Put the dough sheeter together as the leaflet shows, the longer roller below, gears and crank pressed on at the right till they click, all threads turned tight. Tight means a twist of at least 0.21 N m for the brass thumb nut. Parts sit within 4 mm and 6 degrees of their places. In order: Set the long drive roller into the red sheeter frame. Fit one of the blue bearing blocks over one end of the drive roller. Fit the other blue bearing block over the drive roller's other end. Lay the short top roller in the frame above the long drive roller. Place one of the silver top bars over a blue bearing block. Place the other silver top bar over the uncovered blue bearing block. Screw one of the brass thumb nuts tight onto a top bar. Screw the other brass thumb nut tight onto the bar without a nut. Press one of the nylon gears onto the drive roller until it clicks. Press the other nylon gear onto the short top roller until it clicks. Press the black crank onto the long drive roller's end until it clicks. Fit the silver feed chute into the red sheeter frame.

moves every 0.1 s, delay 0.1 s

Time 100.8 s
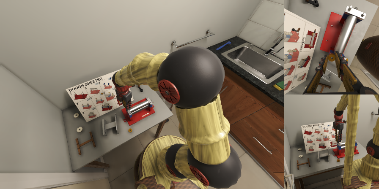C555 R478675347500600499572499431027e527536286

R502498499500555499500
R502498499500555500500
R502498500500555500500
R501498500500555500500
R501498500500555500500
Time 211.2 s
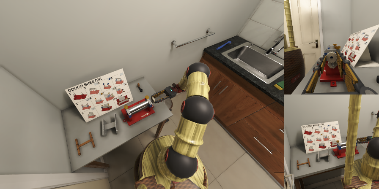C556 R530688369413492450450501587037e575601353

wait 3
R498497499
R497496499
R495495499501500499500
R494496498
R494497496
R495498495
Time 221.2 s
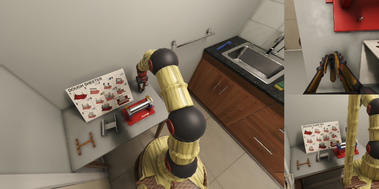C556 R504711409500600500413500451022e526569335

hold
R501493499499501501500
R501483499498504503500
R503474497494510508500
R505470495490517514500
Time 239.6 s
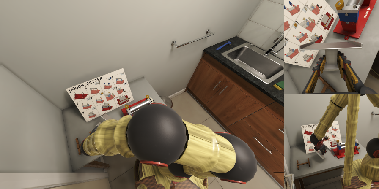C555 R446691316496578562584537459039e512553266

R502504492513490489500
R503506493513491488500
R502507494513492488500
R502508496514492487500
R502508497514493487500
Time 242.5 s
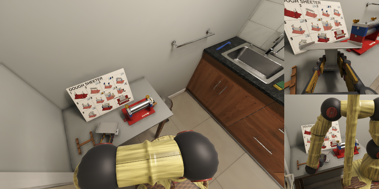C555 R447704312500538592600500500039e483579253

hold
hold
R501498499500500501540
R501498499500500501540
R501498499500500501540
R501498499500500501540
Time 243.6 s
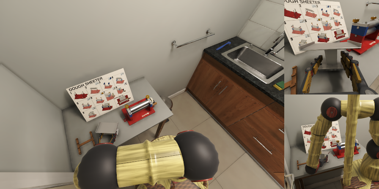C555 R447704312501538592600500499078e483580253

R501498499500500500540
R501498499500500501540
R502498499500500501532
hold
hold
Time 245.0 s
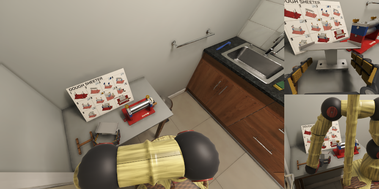C555 R447704312500539592600501499132e484579253

R501491482487500500500
R501490478483500500500
R501489475481500500500
R501489473480500500500
R500489472480500500500
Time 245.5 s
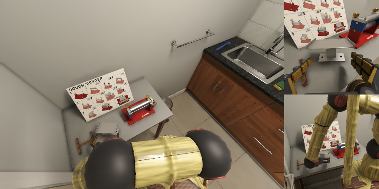C555 R447701303500559581600500499132e493566254

R500485473480500500500
R500479476480500500500
R501469480480500500500
R501459486480500500500
R500455496481500498500
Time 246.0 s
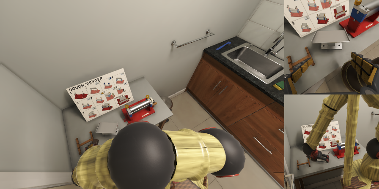C555 R447692290500582557600500500132e509550258

R497458510483500493500
R494468522485499488500
R491479530485499486500
R492487535486498486500
R493491537486498486500
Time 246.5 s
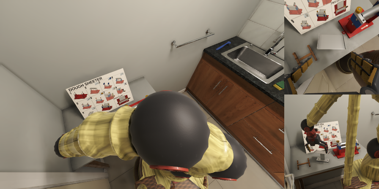C555 R443674298514595528599485503132e511540268

R496495534487498487500
R498502528488499489500
R502508520492499492500
R504509511496499496500
R504506503
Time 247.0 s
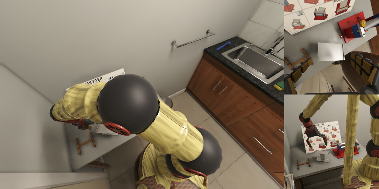C556 R442675312532594509594467511132e499545278

R503502499
R502499499
hold
hold
hold
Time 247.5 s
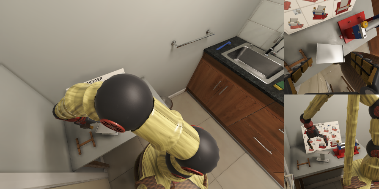C555 R442677312532594509594467511132e498545279

hold
hold
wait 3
R504507499500501500500
R506515499500502500500
R508521500
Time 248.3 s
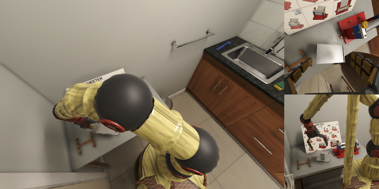C555 R442678312532594509594467511132e498546279

R508520501
R509521501
R509521501
R509521501
R509520501
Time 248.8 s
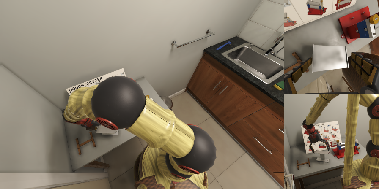C555 R447690313532594508594467510132e494550282

R506515501501502506500
R503510501501504512500
R501504500501507518500
R498501499501507521500
R497498500501506517500
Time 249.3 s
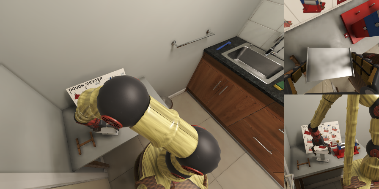C555 R448697313519598507598480504132e499549282

R499498500500503510500
R500498500500502505500
R500499499500501503500
R500498499500501503500
hold
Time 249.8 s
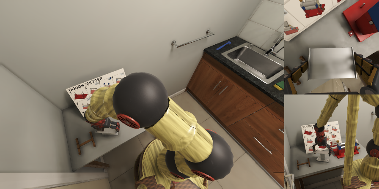C555 R447697314502600507600499498132e506546281

hold
R501498499500500501500
hold
hold
R501499500500500500460
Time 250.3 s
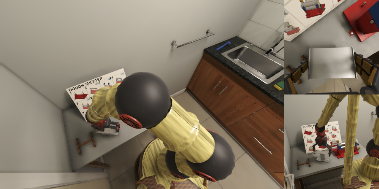C555 R447697313499600507600501497132e507546280

R501499500500500500460
R501498499500500500460
hold
hold
hold
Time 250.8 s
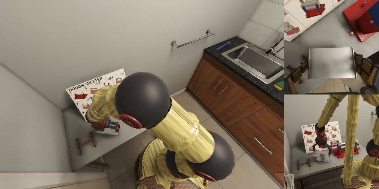C555 R447697313500600507600501497132e507546280

hold
hold
R502497500
R502488500500504500500
R503476502500509501500
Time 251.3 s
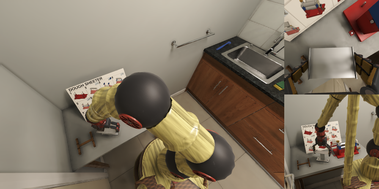C555 R447697313500600507600501497131e507546280

R506462506499519502500
R511455511498528501500
R513454519498533501500
R514457525498535501500
R516461530498535501500
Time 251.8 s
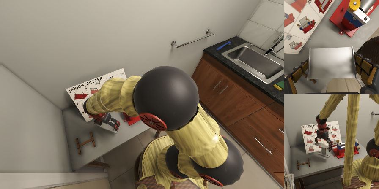C555 R450680318500600505592502461131e518539278

R519463532498535500500
R521466533499535500500
R523467534499536500500
R526470534499536500500
R528471535499535499500
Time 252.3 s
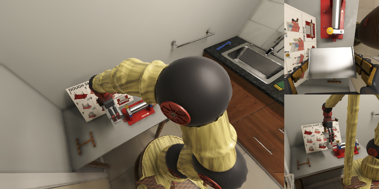C555 R459663334501600501551501414131e527535278

R530475534499535499500
R531477534499535499500
R534481533500536499500
R536485533500536498500
R538495531499535498500
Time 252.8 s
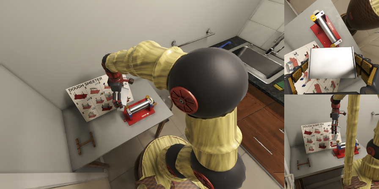C556 R473651352501600498490498401131e531533280

R537505529499535498500
R532520524500535498500
R525532518500535497500
R516542510500534497500
R508545504500531498500
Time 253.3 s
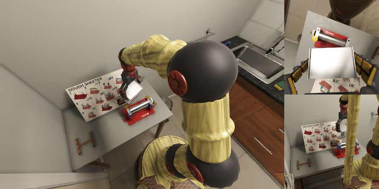C556 R489658365503600495433498426131e531535289

R504543500500520499500
R502537499500509500500
R502533499
R502529499
R502519499
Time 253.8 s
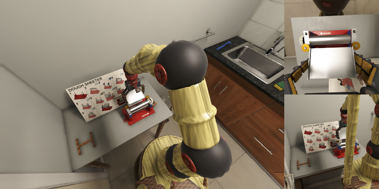C556 R491679366503600494413500450131e527542299

R501509499
Re498507503
hold
hold
hold
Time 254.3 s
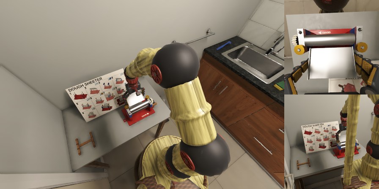C556 R491685366503600494413500450131e525544302

R501498500
hold
hold
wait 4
R501498500
R501500502500500499500
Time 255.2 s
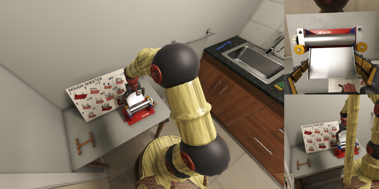C556 R491685366503600494413500450131e525545302

R501502502
R501503501
R502504500
R502504499
R502504499
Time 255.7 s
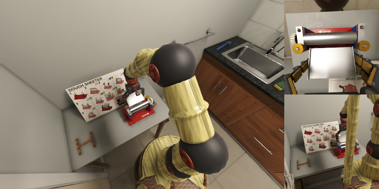C556 R491688367504600494413501450131e524546304

R501503499
R501503499
R501503499
R501503499
R501503500
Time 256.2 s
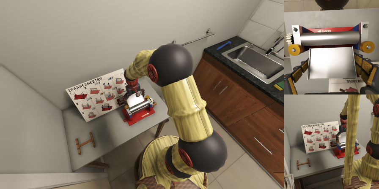C556 R491691367504600494413501450131e523547305

R501503500
R501504500
R501504499
hold
R501497499
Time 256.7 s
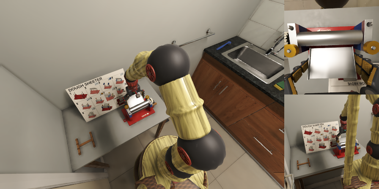C556 R491694367505600494413501450131e522548307

hold
R502497500
hold
hold
hold
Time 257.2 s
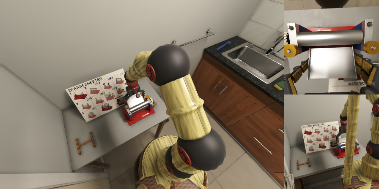C556 R491694367504600494413501450131e523548307

R501499499500500500510
hold
hold
R502498500501501498500
R503498500504503494500
R504498500508506486500
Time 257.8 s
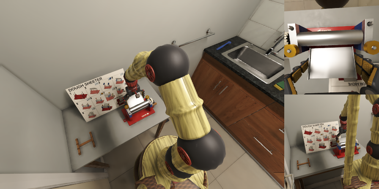C556 R491694367507600495413503451132e522548307

R505498500511508480500
R501490501510507482500
R497479500508505487500
R494470498504503493500
R492466496
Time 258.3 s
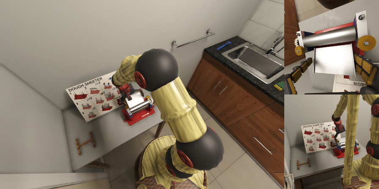C556 R492688367533594508413533463132e515549303

R490462496
R490461496
R491457497
R493454498
R495455498
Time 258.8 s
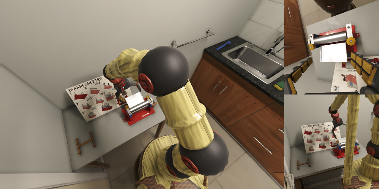C556 R486669366533594508413534463132e518543296

R497461498
R498474498
R499485500
hold
hold
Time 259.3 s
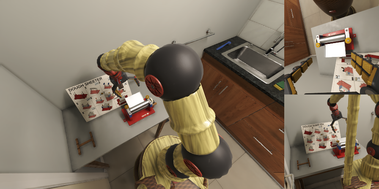C555 R484655366533594508413534463132e521538291

hold
R502498498
hold
hold
hold
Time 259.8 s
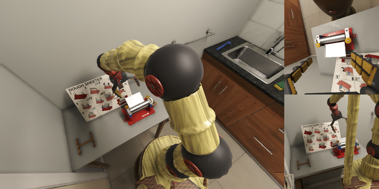C556 R484655366534594508413534464132e521538291

hold
hold
hold
hold
hold
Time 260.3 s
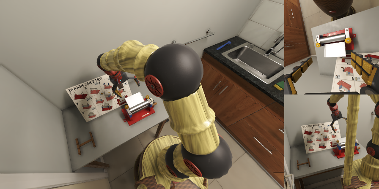C556 R484655366534594508413534464132e521538291

hold
hold
hold
hold
hold
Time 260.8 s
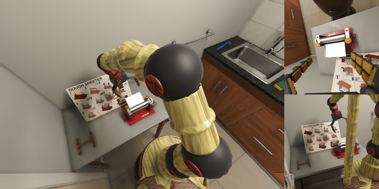C556 R484655366534594508413534464132e521538291

done
